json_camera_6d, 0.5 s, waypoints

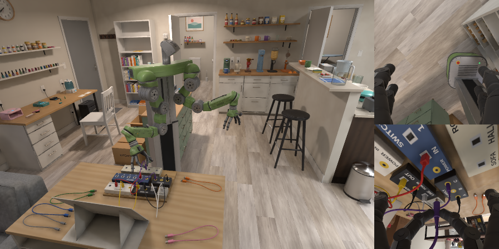R -295 280 1404, 42 91 3, 66 -32 68, 126, tips 18 -83 143, 18 83 143, -18 11 147, -18 -12 147. L 373 8 1716, 3 90 43, -79 28 -54, 126, tips 18 74 147, 18 -74 147, -18 -74 147, -18 74 147. Base. Camera 1775, -4 -90 -43
{"right": {"position": [-0.295, 0.280, 1.404], "rotation": [-0.627, 0.267, 0.732, 0.658, -0.322, 0.681], "gripper": 0.126, "thumb": [0.018, -0.083, 0.143], "index": [0.018, 0.083, 0.143], "middle": [-0.018, 0.011, 0.147], "ring": [-0.018, -0.012, 0.147]}, "left": {"position": [0.373, 0.008, 1.716], "rotation": [0.607, 0.320, -0.727, -0.794, 0.284, -0.537], "gripper": 0.126, "thumb": [0.018, 0.074, 0.147], "index": [0.018, -0.074, 0.147], "middle": [-0.018, -0.074, 0.147], "ring": [-0.018, 0.074, 0.147]}, "base": [0.000, 0.000, 0.000]}

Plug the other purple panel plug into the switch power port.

{"right": {"position": [-0.299, 0.342, 1.439], "rotation": [-0.639, 0.262, 0.723, 0.640, -0.340, 0.689], "gripper": 0.126, "thumb": [0.018, -0.083, 0.143], "index": [0.018, 0.082, 0.143], "middle": [-0.018, -0.004, 0.141], "ring": [-0.018, 0.004, 0.141]}, "left": {"position": [0.373, 0.008, 1.716], "rotation": [0.607, 0.320, -0.727, -0.794, 0.285, -0.537], "gripper": 0.126, "thumb": [0.018, 0.074, 0.147], "index": [0.018, -0.074, 0.147], "middle": [-0.018, -0.074, 0.147], "ring": [-0.018, 0.074, 0.147]}, "base": [0.000, 0.000, 0.000]}
